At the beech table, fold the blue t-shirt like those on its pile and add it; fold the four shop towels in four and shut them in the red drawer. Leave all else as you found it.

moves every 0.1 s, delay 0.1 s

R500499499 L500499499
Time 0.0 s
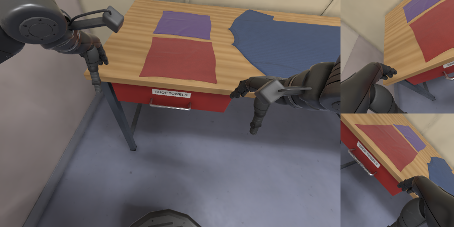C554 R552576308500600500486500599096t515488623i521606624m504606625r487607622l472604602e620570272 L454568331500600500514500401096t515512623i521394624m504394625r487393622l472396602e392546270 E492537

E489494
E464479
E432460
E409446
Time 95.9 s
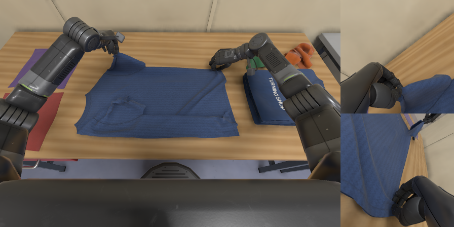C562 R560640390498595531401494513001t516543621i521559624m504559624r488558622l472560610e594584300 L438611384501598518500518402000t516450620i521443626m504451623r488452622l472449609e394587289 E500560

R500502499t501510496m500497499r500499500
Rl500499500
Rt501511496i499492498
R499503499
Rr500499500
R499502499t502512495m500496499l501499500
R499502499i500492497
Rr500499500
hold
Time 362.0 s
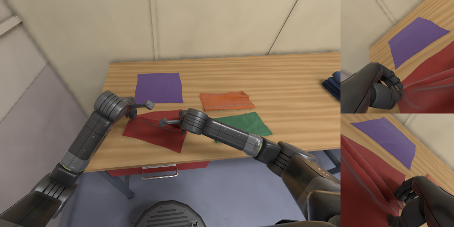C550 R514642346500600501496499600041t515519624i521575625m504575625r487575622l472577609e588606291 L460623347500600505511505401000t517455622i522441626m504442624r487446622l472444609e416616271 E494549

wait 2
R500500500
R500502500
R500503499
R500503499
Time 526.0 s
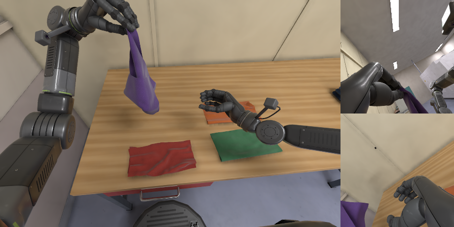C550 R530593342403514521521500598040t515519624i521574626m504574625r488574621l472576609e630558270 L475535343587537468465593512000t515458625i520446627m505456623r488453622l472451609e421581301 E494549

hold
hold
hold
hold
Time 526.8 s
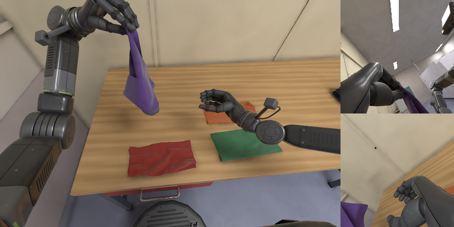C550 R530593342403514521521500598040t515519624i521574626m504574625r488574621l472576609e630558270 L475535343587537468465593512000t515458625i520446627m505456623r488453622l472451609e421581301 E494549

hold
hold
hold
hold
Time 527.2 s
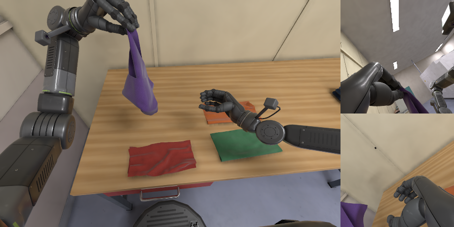C550 R530593342403514521521500598040t515519624i521574626m504574625r488574621l472576609e630558270 L475535343587537468465593512000t515458625i520446627m505456623r488453622l472451609e421581301 E494549

hold
hold
hold
hold
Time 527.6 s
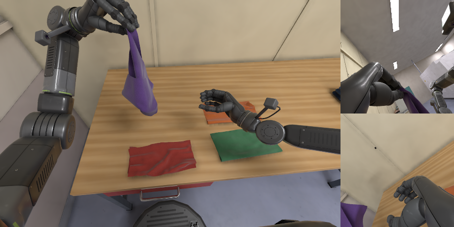C550 R530593342403514521521500598040t515519624i521574626m504574625r488574621l472576609e630558270 L475535343587537468465593512000t515458625i520446627m505456623r488453622l472451609e421581301 E494549

hold
hold
hold
R498499499500499500500
R497499499500498501500 L499499498500501500500
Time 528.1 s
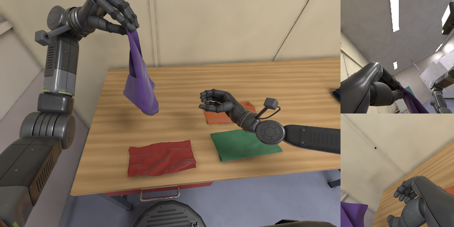C550 R530593342403514521521500598040t515519624i521574626m504574625r488574621l472576609e630558270 L475535343587537468465593512000t515458625i520446627m505456623r488453622l472451609e421581301 E494549

R496499499500497501500 L499499496500502500500
R495498500500495500500 L499499494500503500500
R493498500500493500500 L499499492500504500500
R491499500500491501500e498498507 L498499491500506500500
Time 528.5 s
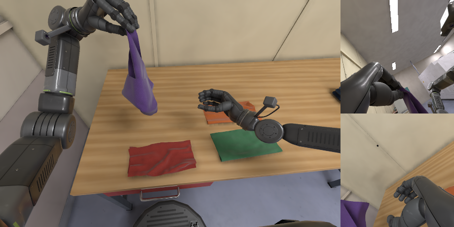C550 R528593342402513517517500599040t515519624i521574626m504574625r488574621l472576609e630559271 L475535342586537466465593513000t515458625i520446627m505456623r488453622l472451609e422581301 E494549

R489500500500489501500e496499510 L498499489500507500500
R488499501500488501500e495501511 L497498488500507500500
R488500501500488501500 L497499487500508500500
R488500501500487501500 L497498487500508500500
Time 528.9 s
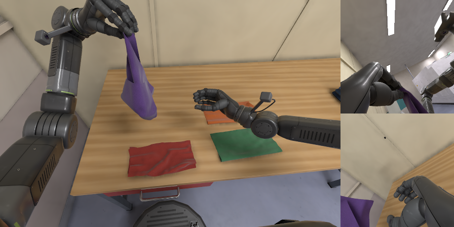C550 R524594342401512500500501600040t515519624i521574626m504574625r488574621l472576609e628559275 L474535338582537458466593516000t515458625i520446627m505456623r488453622l472451609e423581302 E494549

R488499501500487500500 L498498487500508500500
R487499500499487500500 L498498487500508500500
R487500500499487501500 L498499487500509500500
R487500500500487501500 L498499487500509500500
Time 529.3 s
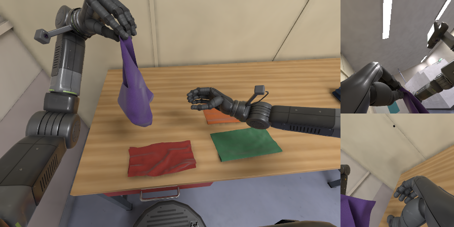C550 R519594342402511482482501598040t515519624i521574626m504574625r488574621l472576609e624556282 L474535333577537449468593520000t514458625i520446627m505456623r488453622l472451609e424581302 E494549

R487500500500486501500 L498499486500508499500
R487499500500486501500 L498499486500508499500
R487499500500486500500 L497499486500508500500
R487499501500487500500e482498520 L497498487501508500500
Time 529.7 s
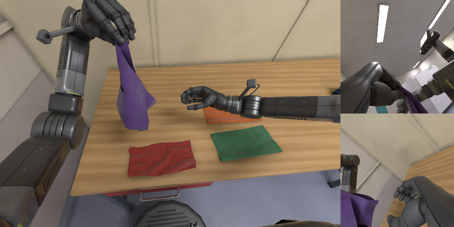C550 R515594342407509464464501593040t515519624i521574626m504574625r488574621l472576609e618552292 L473535327571537440471593523000t515458625i520446627m505456623r488453622l472451609e426582302 E494549

R486500501500487501500e482501519 L498498486501508500500
R486500500500487501500e481504519 L499499487500508500500
R487500500500487501500e480504518 L498499487500508500500
R487499501500488501500e480504517 L498498487500508500500
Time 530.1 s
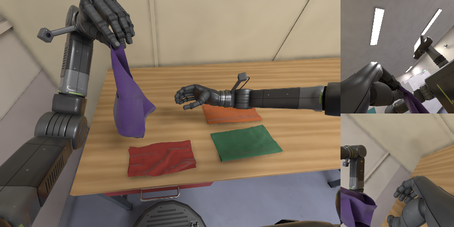C551 R510594342416508447447501585040t515519624i521574626m504574625r488574621l472576609e610551299 L472534322564537433474593527000t515458625i520446627m505456623r488453622l472451609e428583302 E494549

R488499500500489501500 L498498487500507500500
R489501499499490500500 L499500489500506500500
R491499500500492500500 L498499491500505500500
R493499500500494501500 L499499493500504500500
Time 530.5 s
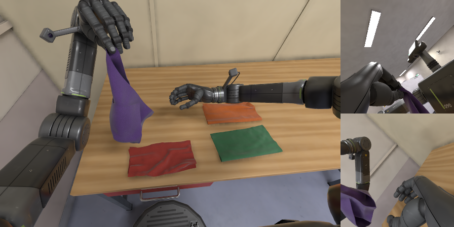C550 R506595342425507435435501576040t515519624i521574626m504574625r488574621l472576609e603553306 L472534318557538427477593529000t515458625i520446627m505456623r488453622l472451609e430584302 E494549

R495499499500496501500 L499499495500503500500
R496499499500497500500 L499499496
hold
hold
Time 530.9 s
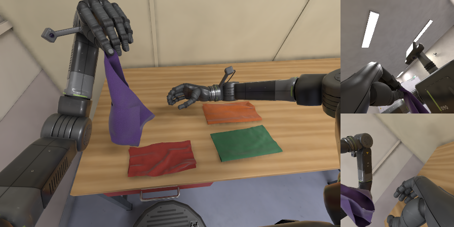C550 R504595342428507431431500572040t515519624i521574626m504574625r488574621l472576609e599553308 L472534316554538425477593530000t515458625i520446627m505456623r488453622l472451609e431584302 E494549

hold
hold
hold
hold
hold
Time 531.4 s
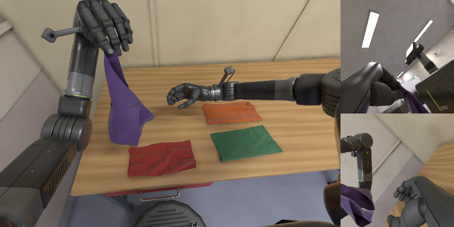C550 R504595342428507431430500572040t515519624i521574626m504574625r488574621l472576609e598553309 L471534316555538425477593530000t515458625i520446627m505456623r488453622l472451609e431584302 E494549

hold
hold
hold
hold
hold
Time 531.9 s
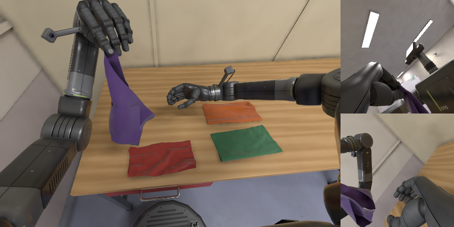C550 R504595342428507431431500572040t515519624i521574626m504574625r488574621l472576609e598553309 L471534316555538425477593530000t515458625i520446627m505456623r488453622l472451609e431584302 E494549

hold
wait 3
R498497498
R496496496501499500500
R493494494501498499500
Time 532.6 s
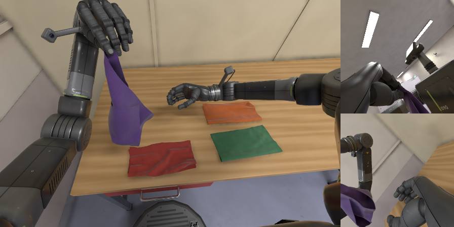C550 R504595342428507431431500572040t515519624i521574626m504574625r488574621l472576609e598553308 L471534316555538425477593530000t515458625i520446627m505456623r488453622l472451609e431584302 E494549

R490493492501497499500
R488491490502497498500
R486491488503496498500t500501500
R485491487503496498500
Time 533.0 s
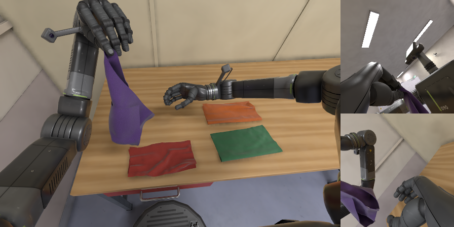C550 R501592339431509428428500569040t515519624i521574626m504574625r488574621l472576609e597551309 L471534316555538425477593530000t515458625i520446627m505456623r488453622l472451609e431584302 E494549

R485493487503496498500i500499500r500499500l500499500
R485494486502496498500
R485496485502496498500t500501500
R486498485502497498500i500499500m500499500
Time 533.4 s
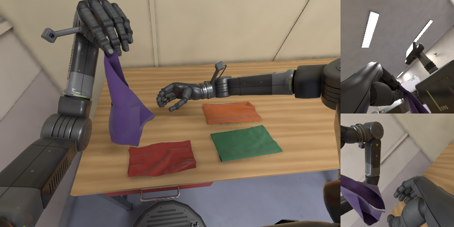C550 R495590334435513425424499565039t515520624i521573625m504574625r488574621l472576609e595548310 L471534316555538425477593530000t515458625i520446627m505456623r488453622l472451609e431584302 E494549

R486498485t500502500i500499500m500498500r500499500l500499500
R486500484t500504500i500497500m500499500
R487501484t500501500i500499500m500498500r500499500l500499500
R490502486m500499500r500499500
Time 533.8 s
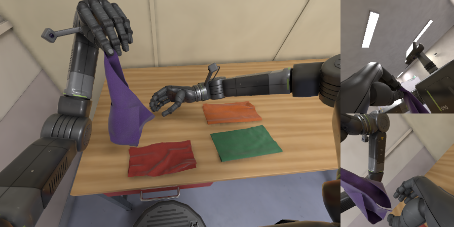C550 R490590328438516423422500563035t515522624i521572625m504572625r488573621l472575609e594547311 L471534316555538425477593530000t515458625i520446627m505456623r488453622l472451609e431584302 E494549

R491502488t500499500
R494502491
R496501493
R498500497
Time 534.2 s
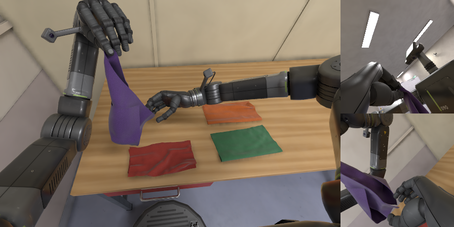C550 R486591323438516423422500563035t515522624i521572625m504572625r488572621l472575609e593548311 L471534316555538425477593530000t515458625i520446627m505456623r488453622l472451609e431584302 E494549

hold
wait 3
R499498498t500502500i500497500m500498500r500498500l500497500
R499497498t500503500i500498500m500499500r500494500l500494500
Rt501511498i500494499m500497499
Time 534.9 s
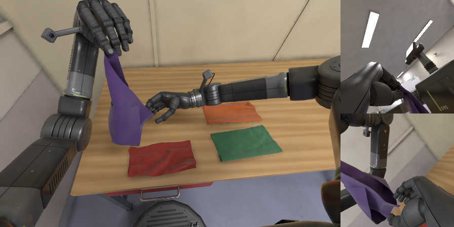C550 R486591323438516423422500563034t515522624i521571625m504571625r488572621l472574609e593549311 L471534316555538425477593530000t515458625i520446627m505456623r488453622l472451609e431584302 E494549

R499497499t500504500i500496500m500496500r500497500
R498497498t500503500i500495500m500496500r500496500l500496500
Rt500501501i500496501m500496501
Rt500501500i500499500m500498500r500497500l500497500
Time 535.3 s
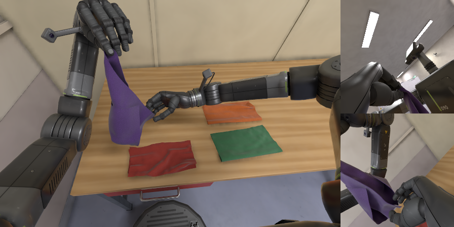C550 R485590323438516423422500563023t515529624i521566625m504567625r488566621l472568609e593548311 L471534316555538425477593530000t515458625i520446627m505456623r488453622l472451609e431584302 E494549

Rt500506499i500497499m500498500r500496500l501495500
Rt500501500i500496500m500498500r500498500l501498500
Ri500499500m500499500r500496500l500496500
Rt500507498i500496499m500497499r500497500l500497500
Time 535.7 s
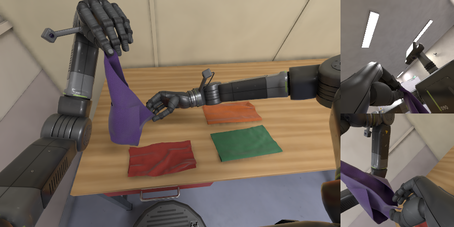C550 R485590323438516423422500563016t515532624i521562625m504564625r488561621l473563609e593548311 L471534316555538425477593530000t515458625i520446627m505456623r488453622l472451609e431584302 E494549

Rt500501500i500499500m500498500r500499500l500499500
Rt500503500i500498500m500499500r500498500l500498500
Rt501508497i500494498m500498499r500497500l500498500
Rt500499501i500501500m500498500r500501500l500502500
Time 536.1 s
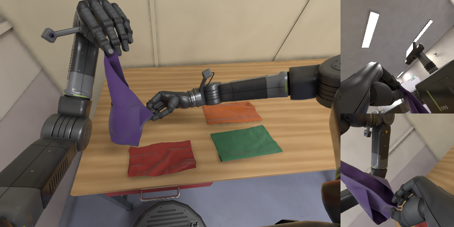C550 R485590323438516423422500563012t515534624i521560625m504562625r488559621l472561609e593548311 L471534316555538425477593530000t515458625i520446627m505456623r488453622l472451609e431584302 E494549

Rt500502500i500498500r499500500l500501500
Rt500506498i500497499m500498499r500498500l500498500
Rt501514495i500492497m500496498r500496500l500495500
Rt502516494i500491497m500495499r500496500
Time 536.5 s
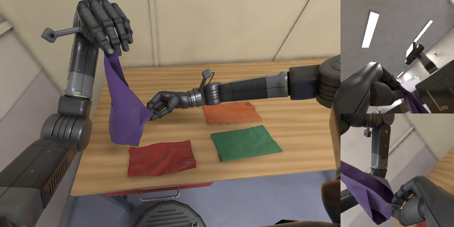C550 R485590323438516423422500563002t516541622i521555624m504559624r487557622l472560609e593548311 L471534316555538425477593530000t515458625i520446627m505456623r488453622l472451609e431584302 E494549

Rt501514494m500496499
Ri499491497
Rt502512495i499490497m501498500r500499500l500498500
Rt502512495r500499500
hold
Rt502514495i499489496m500497499r500498500l500498500
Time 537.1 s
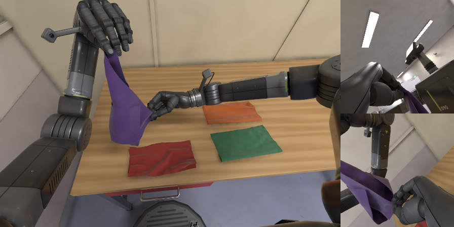C550 R485590323438516423422500563000t515544621i522555625m505555624r487553622l472555609e593548311 L471534316555538425477593530000t515458625i520446627m505456623r488453622l472451609e431584302 E494549

hold
Rt502514494i498488496r500498500
Rt502514494m500496499l500499500
Rt502515493r500499500
Ri500487495r500499500l500499500
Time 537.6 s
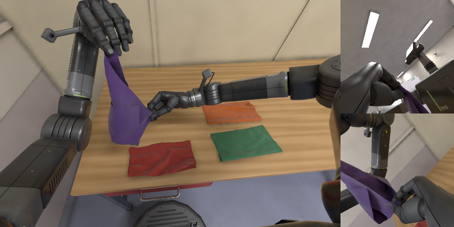C550 R485590323438516423422500563000t515545622i520555625m504554624r487551622l472553609e593548311 L471534316555538425477593530000t515458625i520446627m505456623r488453622l472451609e431584302 E494549

Rt503516493m500496498r500498500l500499500
hold
Ri498487495
Rl501499500
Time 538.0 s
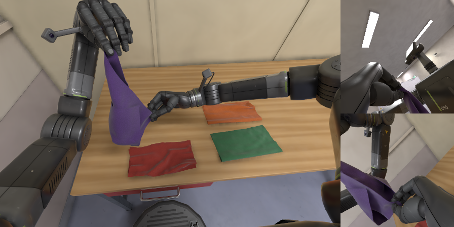C550 R485590323438516423422500563000t516545622i522555626m504553624r487549622l472552609e593548311 L471534316555538425477593530000t515458625i520446627m505456623r488453622l472451609e431584302 E494549

hold
hold
hold
hold
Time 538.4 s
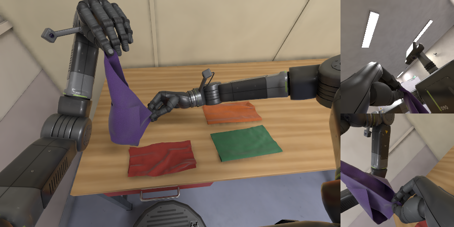C550 R485590323438516423422500563000t515544622i521555626m504553624r487549622l473551609e593548311 L471534316555538425477593530000t515458625i520446627m505456623r488453622l472451609e431584302 E494549

hold
L499499499
R500498500500501500500 L499499500
R502498500500503500500 L498499501500499501500
R503498501501504500500 L498499501500498501500
R504498502501505500500 L497500501500497501500
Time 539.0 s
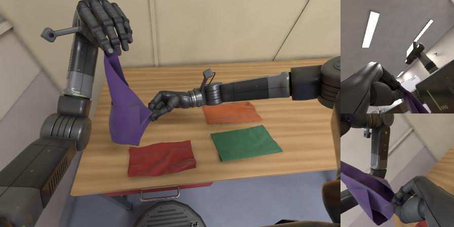C550 R486590323436516425424500565000t515544622i521555626m504553624r487549622l473551609e594548311 L471534317555538426476593530000t515458625i520446627m505456623r488453622l472451609e431584302 E494549

R504498502501506500500 L496500502501497501500
R506498503501507500500 L495501503501496502500
R507497504501508500500 L495501503501495502500
R507496505501510500500 L494501504501495503500
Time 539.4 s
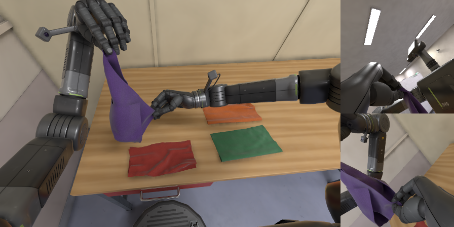C550 R488590325430517431430499571000t515544622i521555626m504553624r487549622l473551609e598549309 L470535318558540429473592529000t515458625i520446627m505456623r488453622l472451609e429584302 E494549

R508496505501511500500 L493501505502494503500
R509496506501512500500 L493502506502493503500
R510495507501513500500 L493503507501493503500
R510495507501514500500 L492503508501492503500e486495498
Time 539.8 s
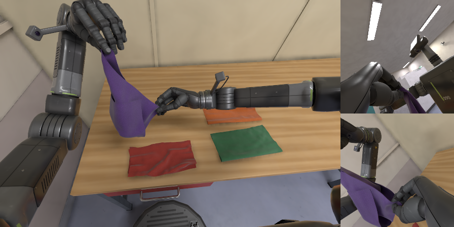C550 R491588328420518443442498581000t515544622i521555626m504553624r487549622l473551609e605551304 L468536321562543435467590528000t515458625i520446627m505456623r488453622l472451609e425583301 E494549

R511494508502516500500 L492504508502492504500
R511493508502517500500 L492505508502491504500
R511493508502517500500 L492505508502491504500
R510493508501516500500 L492505508502491504500
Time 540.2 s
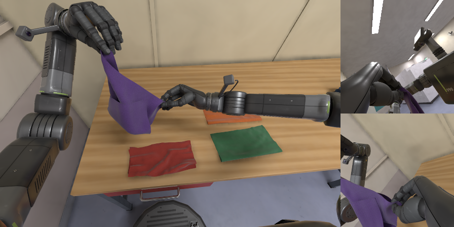C550 R495587333409519463462496592000t515544622i521555626m504553624r487549622l473551609e614558296 L465539326567548443459588526000t515458625i520446627m505456623r488453622l472451609e420581301 E494549

R509494507501515499500 L493504508502492504500
R509494507501515499500 L493505509502492504500
R510493508502516500500 L493505509502492504500
R510491509502516501500 L493506509502491504500
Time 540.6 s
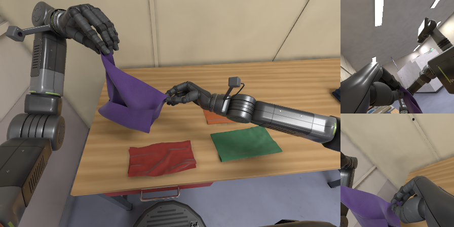C550 R498585336404521481479495598000t515544622i521555626m504553624r487549622l473551609e618574286 L462541329570553451452585523000t515458625i520446627m505456623r488453622l472451609e416580300 E494549

R510491509502517501500 L493506509502491504500
R509490509502517500500 L494507509502491504500
R508491508502518500500 L494507509502491504500
R507490509502512496500 L495507508502491504500
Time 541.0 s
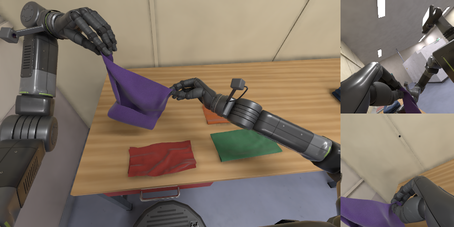C550 R503582342402521506505492600000t515544622i521555626m504553624r487549622l473551609e616590278 L460544335572558463444581518000t515458625i520446627m505456623r488453622l472451609e412580298 E494549

R506490509503504491500 L495506508501492504500
R505489509504498486500 L496505507501493503500
R505491508503497484500 L496505507501493503500
R505490507503496483500 L496505506502493503500
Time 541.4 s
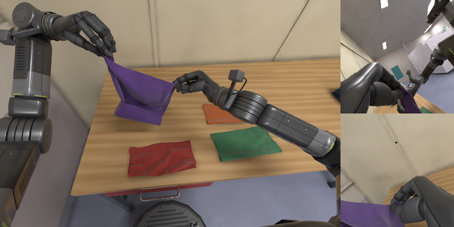C550 R506579346407534513509487599000t515544622i521555626m504553624r487549622l473551609e615589281 L458547339573562471439578513000t515458625i520446627m505456623r488453622l472451609e409580297 E494549

R504490506503496483500 L497505506502494503500
R504490507503496483500e503468515 L497505506502494503500
R504490507503496484500 L497506506501493503500
R504490508503496484500 L497506506501493503500
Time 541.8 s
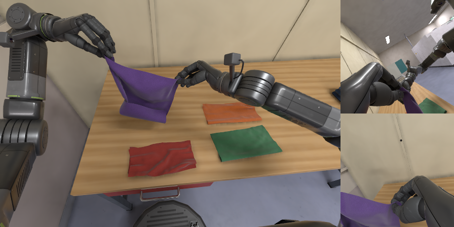C550 R508576349417554510500482598000t515545622i521555626m504553624r487549622l473551609e617576287 L457550342572566479434575509000t515458625i520446627m505455623r488453622l472451609e407580295 E494549

R503490508503496484500i499486494 L497506507501493503500
R503490508503496483500 L498506507502493504500
R503489507503496483500 L498506507502493503500
R503490506503497484500 L498506507502493503500
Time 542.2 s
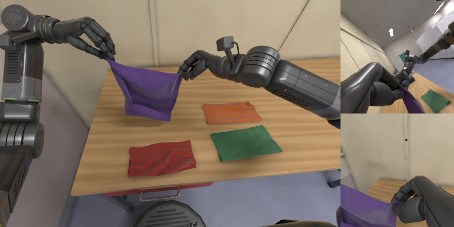C550 R510573353431572508490479597000t515545622i522555626m504553624r487549622l473551609e616567292 L456553346571570488430571503000t515457625i520446627m505455623r488453622l472451609e404581294 E494549

R502490507503497484500 L498506507501493503500
R502490507503496484500 L498506506501494503500
R502490507503496483500 L499506506501494503500
R501490507503496483500 L499506507502493503500
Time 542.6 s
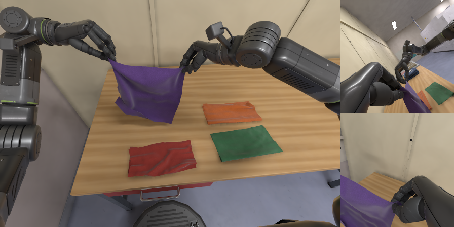C550 R512570356448585508480479596000t515545622i522555626m504553624r487549622l473551609e612560298 L455556349568573495427568498000t515457625i520446627m505455623r488453622l472451609e403582292 E494549

R501490507503496484500 L499507507502493503500e493501496
R501491507503497485500 L499506506501494503500
R501491506502497486500 L500506506501494503500
R500491505502497487500 L500505505501495503500
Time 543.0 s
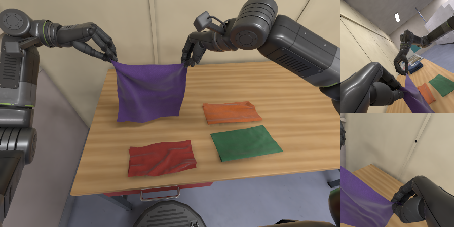C550 R513567359467594509471480594000t515545622i522555626m504553624r487549622l473551609e606554303 L455559352565576502425565492000t515457625i520446627m505455623r488453622l472451609e401582291 E494549

R501493504502497488500e488483508 L500505505501495502500
R501494503502498489500e491485506 L500504504501495502500
R500494503502498491500e490488506 L501503503501496502500
R500495503502498492500e490492506 L501503503501497502500
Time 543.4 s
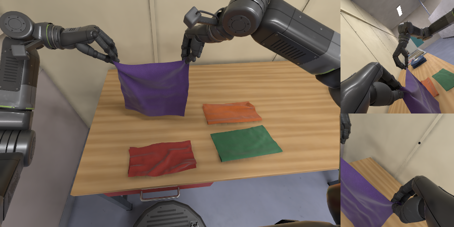C550 R514565361483598511464484592000t515545622i522555626m504553624r487549622l473551609e602548306 L455562355563578508423563488000t515457625i520446627m505455623r488453622l472451609e400583289 E494549

R500495502502499493500e492495505 L501502503501497501500
R501496502501499494500e493494504 L500502502
R500496501501499496500e495497503 L500501501501498501500
R500497500501499497500e496496502
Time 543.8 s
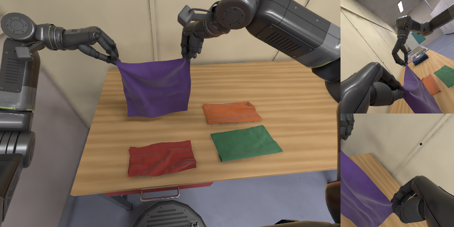C550 R514563363492599512461486591000t515545622i522555626m504553624r487549622l473551609e599545308 L455563357561578510423562486000t515457625i520446627m505455623r488453622l472451609e400584289 E494549

L501500499
hold
R500499499
hold
